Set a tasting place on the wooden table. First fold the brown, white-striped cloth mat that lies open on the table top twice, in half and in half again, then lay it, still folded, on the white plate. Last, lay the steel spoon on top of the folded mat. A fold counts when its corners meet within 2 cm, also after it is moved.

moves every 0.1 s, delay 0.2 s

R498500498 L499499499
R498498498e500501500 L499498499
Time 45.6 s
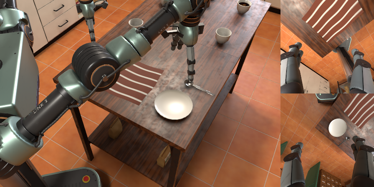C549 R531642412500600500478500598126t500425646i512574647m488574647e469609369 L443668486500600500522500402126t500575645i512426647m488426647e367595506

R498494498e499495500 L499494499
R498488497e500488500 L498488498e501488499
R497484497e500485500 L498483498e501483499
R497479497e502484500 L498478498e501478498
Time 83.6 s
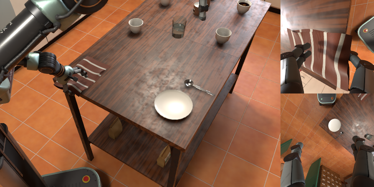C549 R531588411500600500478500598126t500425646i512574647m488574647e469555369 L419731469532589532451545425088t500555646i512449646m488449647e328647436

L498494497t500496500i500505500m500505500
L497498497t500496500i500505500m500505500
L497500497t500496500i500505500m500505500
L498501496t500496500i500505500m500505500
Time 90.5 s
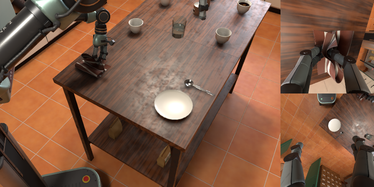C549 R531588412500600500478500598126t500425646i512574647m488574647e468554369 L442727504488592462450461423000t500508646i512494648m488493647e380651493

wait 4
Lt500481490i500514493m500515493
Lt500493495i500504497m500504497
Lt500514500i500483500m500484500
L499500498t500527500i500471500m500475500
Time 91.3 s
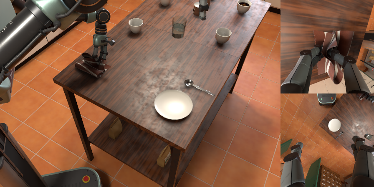C549 R531588412500600500478500598126t500425646i512574647m488574647e468554369 L442727504487592462450461423000t500508646i512494648m488493647e380651493

Lt500528500i500472499m500475500
Lt500522499i500478499m500478499
Li500489499
Lt500505500i500495500m500493500
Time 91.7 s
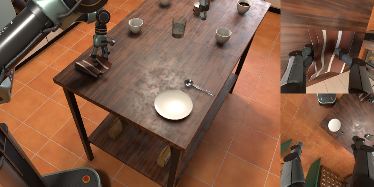C549 R531588412500600500478500598126t500425646i512574647m488574647e468554369 L442727504488592462450461423049t500535646i512467647m488469647e380651493

hold
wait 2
L500498500
L501498501
L501498502
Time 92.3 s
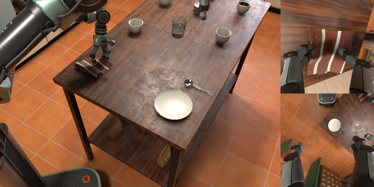C549 R531588412500600500478500598126t500425646i512574647m488574647e468554369 L442727504488592462450461423060t500540646i512462647m488462647e379651493

L501498502
L502498503
L503496504
L502487504
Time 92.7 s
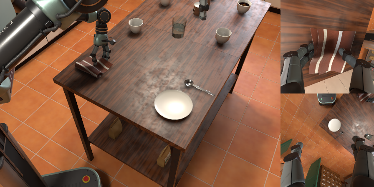C549 R531588412500600500478500598126t500425646i512574647m488574647e468554369 L443727505488592462450461423060t500540646i512462647m488462647e381651493

L502478504
L500473503501496501500
L499474501502491501500
L497481500503487502500
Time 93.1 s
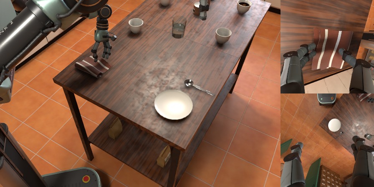C549 R531588412500600500478500598126t500425646i512574647m488574647e468554369 L444721507488592462450461422060t500540646i512462647m488462647e381649495

L496490498504485502500
L495495497504485502500
L495496497504484502500
L495496497504484502500
